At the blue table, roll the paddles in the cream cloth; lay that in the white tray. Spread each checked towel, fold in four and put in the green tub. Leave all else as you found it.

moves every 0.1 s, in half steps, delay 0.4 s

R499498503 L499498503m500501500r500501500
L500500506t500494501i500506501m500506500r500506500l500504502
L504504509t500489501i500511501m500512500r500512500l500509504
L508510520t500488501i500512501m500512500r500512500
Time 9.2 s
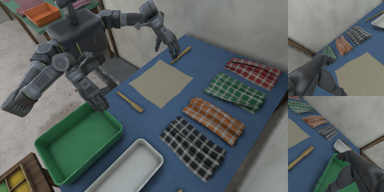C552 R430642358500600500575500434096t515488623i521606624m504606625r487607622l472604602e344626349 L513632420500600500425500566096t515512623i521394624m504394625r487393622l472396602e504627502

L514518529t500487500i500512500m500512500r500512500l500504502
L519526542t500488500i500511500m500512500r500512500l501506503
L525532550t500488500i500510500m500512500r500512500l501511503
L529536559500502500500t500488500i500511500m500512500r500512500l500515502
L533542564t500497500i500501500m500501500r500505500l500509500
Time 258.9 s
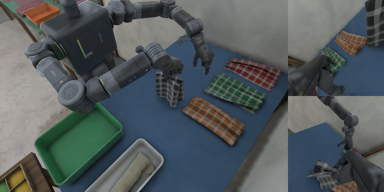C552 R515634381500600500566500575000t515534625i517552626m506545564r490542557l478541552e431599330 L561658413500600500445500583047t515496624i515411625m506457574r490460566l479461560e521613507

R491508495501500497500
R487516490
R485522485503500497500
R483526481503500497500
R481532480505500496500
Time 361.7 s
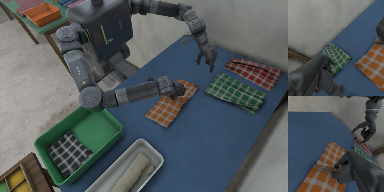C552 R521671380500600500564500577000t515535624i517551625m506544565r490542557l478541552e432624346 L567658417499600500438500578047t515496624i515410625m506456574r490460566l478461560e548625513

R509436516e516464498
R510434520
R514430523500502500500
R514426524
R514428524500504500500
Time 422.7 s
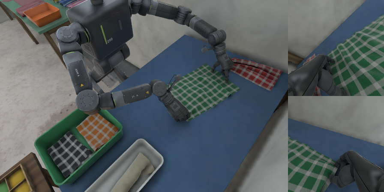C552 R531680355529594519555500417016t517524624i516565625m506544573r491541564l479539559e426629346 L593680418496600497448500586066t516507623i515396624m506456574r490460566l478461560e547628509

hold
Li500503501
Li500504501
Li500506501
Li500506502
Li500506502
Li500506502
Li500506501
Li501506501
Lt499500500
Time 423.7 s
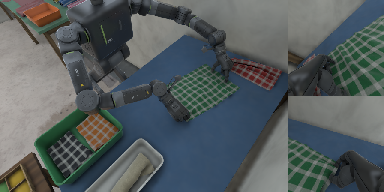C552 R531680355529594519555500417016t517524624i516565625m506544573r491541564l479539559e426629346 L593680418496600497448500586063t516507623i515401625m506456574r490460566l478461560e547628510

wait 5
Lt499499500i500504501
hold
R494500496
R494494496 Lt499501501
R494484496e500486494 Lt499503501
R496474500 Lt499503500i500502501
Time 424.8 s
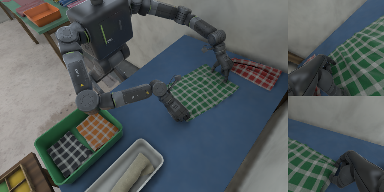C552 R531680355529594519555500417016t517524624i516565625m506544573r491541564l479539559e426629346 L593680418496600496448501585061t516506623i515405626m506456574r490460566l478461560e547628510

R488466507 Lt500503499
R478464520501500497500t500496500i500507500m500500502r500500502l500500501 Li500501500
R467466529503500497500 Li500499499
R459472536505500496500 Li500497499
R456482540505500496500i499501500 Li500494498
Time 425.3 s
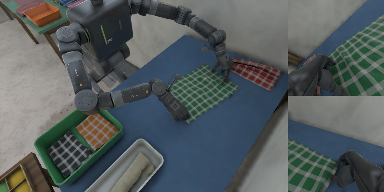C552 R530676354529594519555500416015t515525624i516567625m506544573r491541564l479539559e426627345 L593680417496600496448501585063t515509624i515406627m506456574r490460566l478461560e547628510

R457492544504502494500e472506494 Li500492498
R461502546504502494500 Li500490497
R463504546502504495500 Li500490497
R471504540503504497500 Li501491497
R477502529 Li501491497
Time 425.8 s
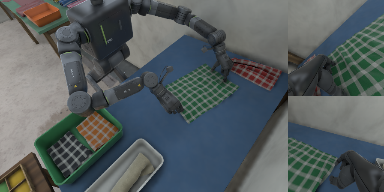C552 R521670363533592521554500416023t515521624i515573625m507544575r491540566l479539560e419627343 L593680418496600496448501585065t515511623i515405627m506456574r490460566l478461560e547628510

R489500515502502499500 Lt500499500
R494498507 Li500494498
Li500495498
hold
Li499499499
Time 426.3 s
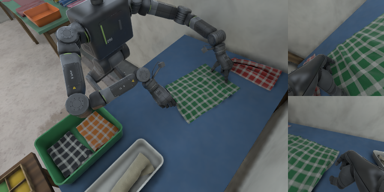C552 R516671372536591522552500415023t515521624i515573625m507544575r491540566l479539560e416630343 L593680418496600497448500585070t515511623i516396624m506456574r490460566l478461560e547628510

Lt500498500
R498498505t500497500i500503500 Li499499499
R499498513497500503500 Lt500498500i500499499
R501498528495500509500 Lt500497501
R505498543490498513500
R508500557488498518500e572496522 Li500498500
R511500569486500523500e589494532 Lt501497501
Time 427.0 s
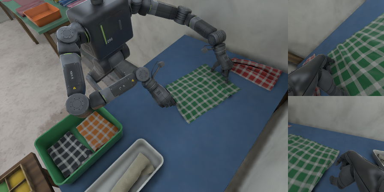C552 R515671372536591522552500415025t515519624i515575625m507544575r491540566l479539560e417631344 L593680418496600497448500585069t515510623i515395624m506456574r490460566l478461560e547628510

R515498572486502523500e596492543
R516498571486500523500 Li501500500
R517500567486500523500 Li500501501
R517500558487500521500 Lt500498500i500502501
R520504544490500517500
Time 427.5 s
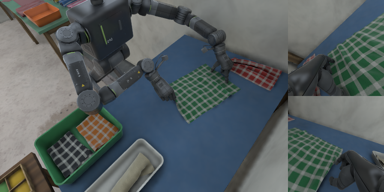C552 R517672384522596514552500415027t515518624i515576625m507544575r491540566l479539560e434630350 L593680418496600497448500585068t515508623i515394623m506456574r490460566l478461560e547628510

R521514530491500515500
R522522521492500512500
R521528513494500507500
R514528507497500503500 Lt499499500i500502501
R505524502
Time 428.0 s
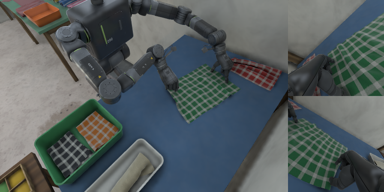C552 R522673398505600504552500415027t515518624i515576625m507544575r491540566l479539560e451629362 L593680418496600497448500585067t516508623i515395624m506456574r490460566l478461560e547628509

R501514502
R498508501500500500500 Lt499499500
R498504501
Rt500499501 Li500502501
Rt501499501
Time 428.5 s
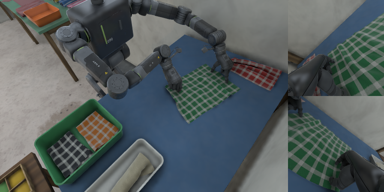C552 R525679400500600500552500415027t515518624i515576625m507544575r491540566l479539560e454631367 L593680418496600497448500585066t516507623i515396624m506456574r490460566l478461560e547628509

hold
R497504499t501498501
Re504494498 Lt500499500
hold
Rt502498500
hold
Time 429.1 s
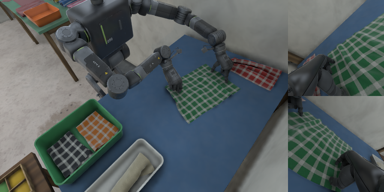C552 R525679400500600501552500415027t514518624i515576625m507544575r491540566l479539560e454631367 L593680418496600497448500585065t515507623i515397625m506456574r490460566l478461560e547628509

Rt502500500 Li500499500
Rt501505500i500495500
hold
Rt501505500i500495500
Rt501505500i500495500
Rt501505500i500495500
Rt501505500i500495500 Lt501500500
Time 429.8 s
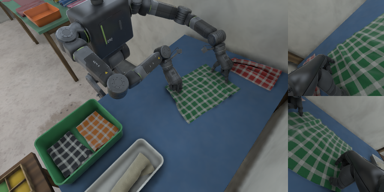C552 R525679400500600501552501415024t514519625i515572625m507544575r491540566l479539560e455630367 L593680418496600497448500585065t515506623i515396624m506456574r490460566l478461560e547628510

Rt501506500i500495500
Rt500506500i500495500
Rt501507500i501495500
Rt501507499i501495500
Rt501508499i501495500
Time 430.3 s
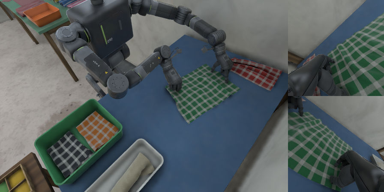C552 R525679400500600501552501415017t514522625i515565625m507544575r491540566l479539560e455630367 L593680418496600497448500585065t515506623i515396624m506456574r490460566l478461560e547628510

Ri500495500
Rt500505500i500495500
Rt500505500i500494500 Li500501500
Rt500505500i501494500
Rt500506500i501493499
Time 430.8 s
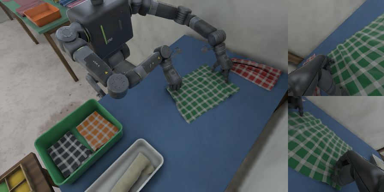C552 R526679400500600501552501415006t515529624i516558626m507544575r491540566l479539560e455630367 L593680418496600497448500586065t516506623i515396624m506456574r490460566l478461560e547628509

Rt500506500i501494498
Rt500503499i500498499
Rt501510498i501493498m500500498r499500498l500500499
Rt501513497i501491497m500500497r499500497l500500497
Rm500500497l501500497
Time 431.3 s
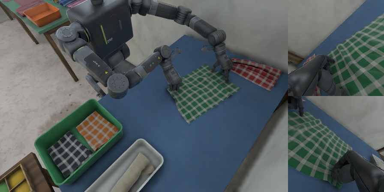C552 R526679400500600501552500415000t515533625i517550625m507544575r491540566l479539560e455630367 L593680418496600497448500586065t516506623i515396624m506456574r490460566l478461560e547628509

Rm500500497r500500497 Lt501499501i501503501
Rm500500497r500500497l501501497 Li501504501
Rm500500497 Lt501500500i500505501
Rm500500497r500500497l500500498 Li500505501
Rm500500497l500500498 Li500504501
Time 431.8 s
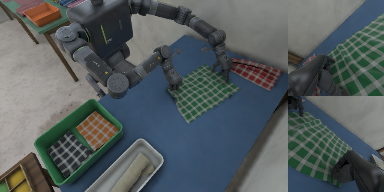C552 R526679400500600500552500415000t514534625i517550625m507544571r490540563l479539557e455630367 L593680418496600497448500585065t516506623i515396624m506456574r490460566l478461560e547628509

Rm500500497r500501498l500501498 Li500505501
Li500506501
Rr500501499l500501499 Li500506501
Rm500501499r500501499 Li500506501
Rr500501499 Lt500499500i500506502
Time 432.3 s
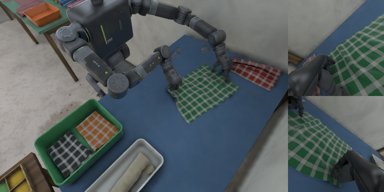C552 R526679400500600500552500415000t514534625i517550625m507544566r490540559l479540553e455630367 L593680418496600497448501585063t516507623i516401625m506456574r490460566l478461560e547628509

Li500506502
Lt499500500
Lt499503501
Lt499504500
Li500503500
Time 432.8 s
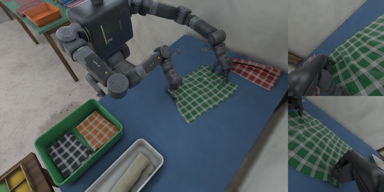C552 R526679400500600500552500415000t514534625i517550625m507545564r490542558l478541552e455630367 L593680418496600496448501585060t516506623i515405627m506456574r490460566l478461560e547628510

Lt500502500i500502500
Li500501500
Li500501500
Li501500500
hold
hold
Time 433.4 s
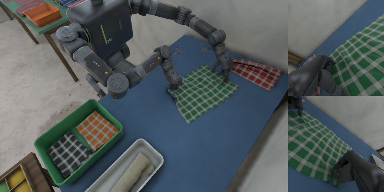C552 R526679400500600500552500415000t514534625i517550625m507545564r490542558l478541552e455630367 L593680418496600496448501585065t515511623i515406627m506456574r490460566l478461560e547628510

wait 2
R499500498 Li500501500
R500492500
R505480502
R507470506 Lt499499499
R510462509 Lt499499500
R513460510
R515460511
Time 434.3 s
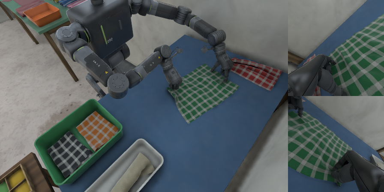C552 R526678401500600500552500415000t514535625i517550625m507545564r490542558l478541552e455630367 L593680418496600496448501585065t515511623i516406626m506456574r490460566l478461560e547628510

R518460512 Lt501500501
R523458514e528462515 Li500501500
R525460518e532450515 Li500502501
R523466514e527450513
R515476511e520466511
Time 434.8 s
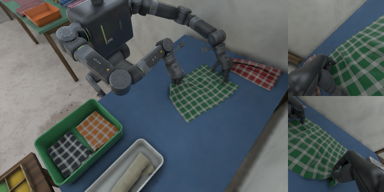C552 R530669403500600500552500415000t514535625i517550625m507545564r490542558l478541552e459626369 L593680418496600496448501585065t515511623i516406626m506456574r490460566l478461560e547628510

R508486503e509482505
Re503494503 Li500501500
Li500500499
Li500499499
Li500499500
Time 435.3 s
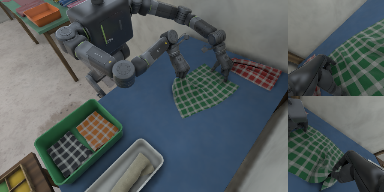C552 R535662406500600500552500415000t514535625i517550625m507545564r490542558l478541552e465616372 L593680418496600496448501585064t515511623i515407627m506456574r490460566l478461560e547628510

hold
hold
hold
R497498499
hold
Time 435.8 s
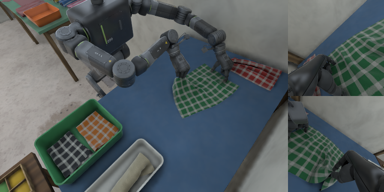C552 R535662406500600500552500415000t514535625i517550625m507545564r490542558l478541552e465616372 L593680418496600496448501585065t515510623i515406626m506456574r490460566l478461560e547628510

hold
Lt499500500i500499500
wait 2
Lt500499500i500498500
Li500498499
Lt500498500i500498499
Li500497499
Lt500498500
Lt500497501i500499500
Lt500497501
Li500501500
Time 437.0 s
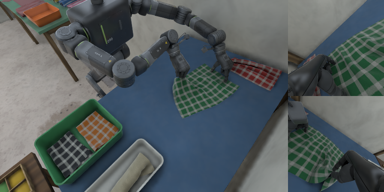C552 R535662406500600500552500415000t514535625i517550625m507545564r490542558l478541552e465616372 L593680418496600497448501585065t515509623i515402626m506456574r490460566l478461560e547628510

hold
hold
Lt501497500i500502500
Li500503501
hold
Li500504501
Li500504501
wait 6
Lt499500500i501503500
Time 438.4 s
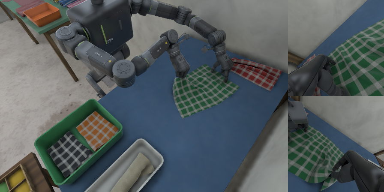C552 R535662406500600500552500415000t514535625i517550625m507545564r490542558l478541552e465616372 L593680418496600496448501585062t516506623i515404626m506456574r490460566l478461560e547628510

hold
hold
hold
Li500503501
hold
Li500504501
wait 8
Li501504501
hold
R500502500500498500500
R503508501500492500500 Li500504501
R505516502500486500500
R510524502500482500500
R513530505500478500500 Lt500501500i500503500
R513534505500478500500 Lt500503500i500502500
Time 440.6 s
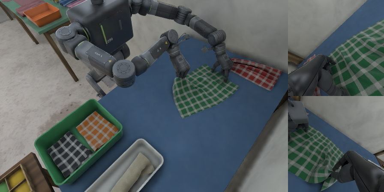C552 R535663406500600500554500416000t514535625i517550625m507545564r490542558l478541552e465616372 L593680418496600496448501585061t515507623i516405627m506456574r490460566l478461560e547628510

R509532507499480498500 Lt500504500i500501500
R509530505499484498500
R507530506500486500500
R506530504502486499500
R504526505502488499500
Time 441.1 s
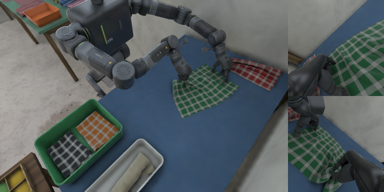C552 R539670407500600500567500426000t514535625i517550625m507545564r490542558l478541552e463619371 L593680417496600496448501585064t515509623i515405626m506456574r490460566l478461560e547628510

R501518502500492500500 Li500501500
R499510503500496500500e503498501
R498504501 Lt500500499
hold
hold
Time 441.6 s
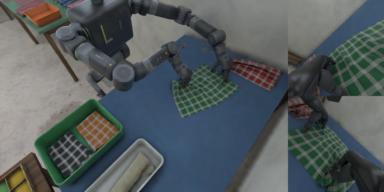C552 R540677408500600500574500433000t514535625i517550625m507545564r490542558l478541552e462622372 L593680418496600496448501585065t515511623i515405626m506456574r490460566l478461560e547628510

Lt500500501i500502501
hold
hold
Rt501503499i501498499m500499501r500500501l500500501
Rt500483502i498522504m500499505r500498503l501498502 Li500501500
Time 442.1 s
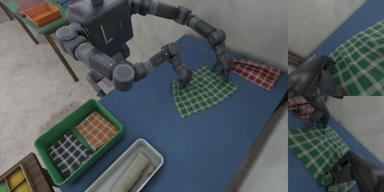C552 R540678408500600500575500434000t514535625i517550625m507545564r490542558l478541552e463622371 L593680418496600496448501585066t515511623i515405626m506456574r490460566l478461560e547628510

Rt500464500i498537502m500500506r500499506l501498505 Li500500499
Rt500462499i498540500m500500506l500499503 Li500499499
Ri500529497m500500505r500500504l500500502
Rl500500502 Lt500499500
R498496501r500500502
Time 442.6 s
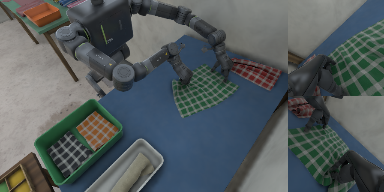C552 R540678408500600500575500434023t515519627i515570629m507544569r490540561l479539555e463622371 L593680418496600496448501585065t515511623i515405626m506456574r490460566l478461560e547628510

Rl500500502 Li500501501
R498494501r500500501 Li500502501
R497494499 Li500503501
R497490499
R497486497 Li500502500
